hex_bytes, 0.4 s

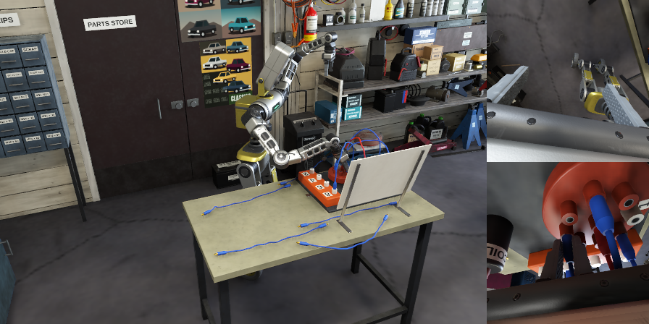R 536 1037 1928, 46 88 10, -25 2 97, 15. L 513 631 2464, 0 100 0, -42 0 -91, 110. Base. Camera 1151, -2 45 89, 100 4 0

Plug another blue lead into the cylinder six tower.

8447FB84E7F6810801BB4800800800800800800000800800800
